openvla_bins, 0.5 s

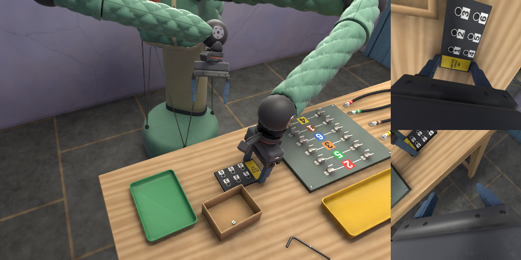R 47 -102 933, -6 98 18, -99 -8 7, 93. L 171 111 815, -12 73 67, -38 -66 65, 73. Camera 671, 0 -70 -71

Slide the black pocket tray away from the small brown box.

128 128 128 128 128 128 216 117 116 127 129 110 110 145
